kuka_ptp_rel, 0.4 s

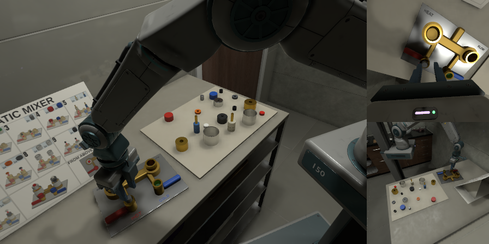R joints 13 57 -16 82 20 43 5, 614 -237 81, 1 0 -100, -66 -75 0, 30. Torso joints 605. Base. Camera 542 142 571, -21 -76 -62, -94 32 -8

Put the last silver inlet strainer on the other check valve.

PTP_REL {A1 7.62, A2 -3.78, A3 0.25, A4 5.70, A5 -0.31, A6 -1.66, A7 -7.04}
